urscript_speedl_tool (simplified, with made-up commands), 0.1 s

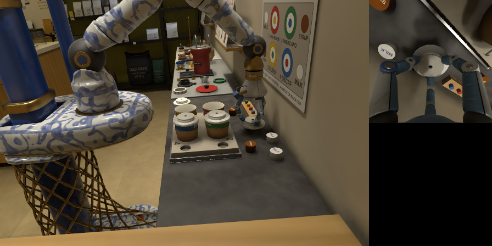R 213 400 835, 1 100 0, -16 0 99, 51, tips 0 -34 147, 29 17 146, -29 17 147. Base. Camera 453, -4 43 90, 100 9 0

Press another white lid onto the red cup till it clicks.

speedl(in_tool([0.099, 0.041, -0.184, 0.00, 0.00, 0.00]), a=5)
rq_move(190)
set_thumb([0.000, 0.000, 0.000])
set_index([0.000, 0.000, 0.000])
set_middle([0.000, 0.000, 0.000])
set_base([0.000, 0.000, 0.00])
